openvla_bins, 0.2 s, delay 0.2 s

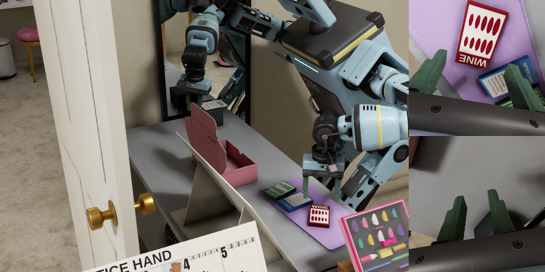R -37 -103 1813, -3 83 55, -94 -21 26, 29. L 336 170 1436, 3 90 44, -98 -5 19, 75. Base. Camera 875, -3 -90 -44

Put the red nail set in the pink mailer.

128 128 128 128 128 128 67 128 137 132 128 128 128 168 128 128 128
